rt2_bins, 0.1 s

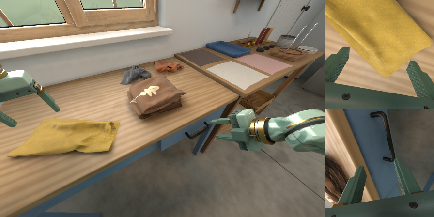R 515 -172 785, 47 49 -73, -62 -41 -67, 47. L 444 416 881, 0 0 -100, -65 76 0, 94. Base. Head 6 46. Camera 268 8 1129, 69 7 -72, 10 -100 0

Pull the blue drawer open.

0 129 128 123 132 122 132 147 128 122 127 129 128 116 28 128 128 128 128 128
